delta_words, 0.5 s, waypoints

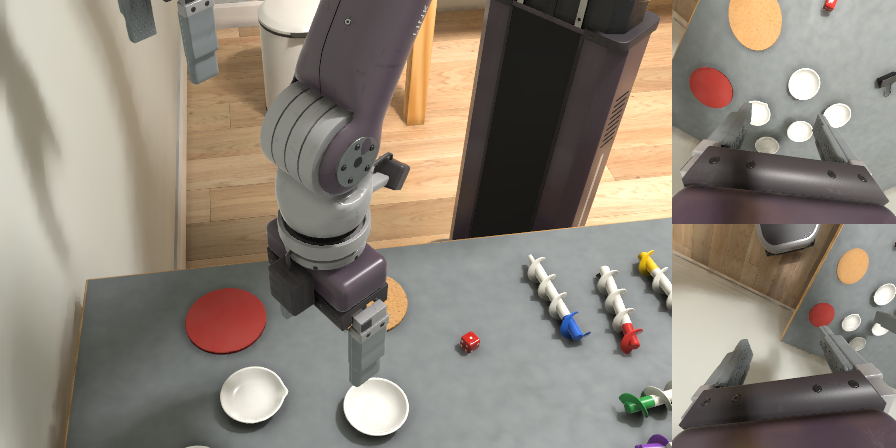R -164 377 624, 0 100 0, 70 0 -71, 94. L -8 524 384, 1 100 1, 65 0 -76, 86. Camera 647, 0 71 71, 100 0 0

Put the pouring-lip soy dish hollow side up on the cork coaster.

R right 0 L left 72 down 72 away 2 cw 2
